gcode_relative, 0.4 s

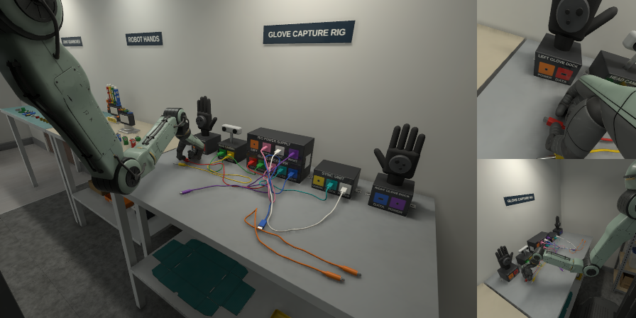R 631 239 8, -9 32 -94, 97 -19 -16, 5, tips 22 38 129, 24 73 130, 7 52 90, -13 48 80. Base. Camera -71 -559 467, 74 53 -40, 59 -81 1

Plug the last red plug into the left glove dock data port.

G91 G1 X10.2 Y-1.8 Z-1.4 A0.0 B-0.6 C0.1 S4.8
